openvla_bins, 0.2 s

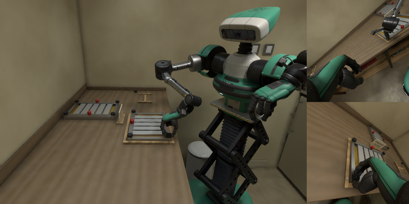R 77 162 996, -2 93 37, -92 -16 37, 19, tips 14 27 124, 24 62 126, 6 61 125, -10 43 56, -22 42 51. L 357 52 658, -1 92 39, 100 0 5, 16, tips 15 -31 125, 23 -61 126, 7 -62 126, -10 -40 66, -21 -39 59. Base. Camera 573, 3 -93 -38

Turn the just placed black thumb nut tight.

128 128 128 128 123 126 54 127 122 129 128 133 129 128 131 129 128 127 128 128 128 128 128 128 128 128 128 128 42 128 128 128 128 128 128 128 128 128 128 128 128 128 128 128 128 128 128
